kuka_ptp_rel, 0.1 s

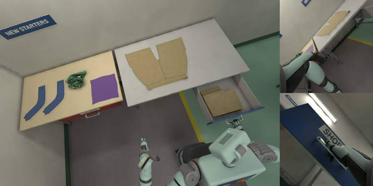R joints -22 62 -31 118 51 79 -60, 338 -348 635, 86 -1 -50, 50 -1 86, 0, tips 54 81 66, 19 61 84, 4 58 85. L joints -43 71 93 130 129 -95 46, 347 451 937, 0 0 -100, -100 0 0, 81, tips 13 10 103, 18 -89 104, 3 -90 105. Torso joints 80. Base. Camera 313 353 1986, 39 2 -92, -27 -95 -14

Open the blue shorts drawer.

R: PTP_REL {A1 -0.44, A2 0.12, A3 0.09, A4 0.11, A5 -0.32, A6 0.28, A7 0.07}
